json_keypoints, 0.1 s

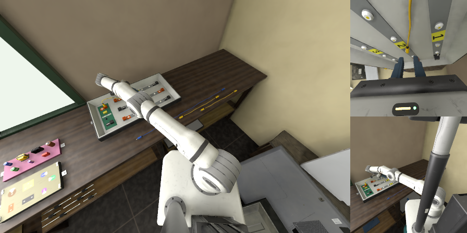R 575 451 57, 22 -70 -68, 95 31 -1, 23. Camera -7 153 686, 53 2 -85, 4 -100 0
{"arm": {"points": [549.3, 534.8, 139.1, 555.1, 444.5, 57.5, 595.7, 457.5, 57.0]}}

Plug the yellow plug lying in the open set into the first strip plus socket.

{"arm": {"points": [551.3, 530.6, 136.6, 555.5, 440.9, 54.2, 596.3, 453.3, 53.9]}}
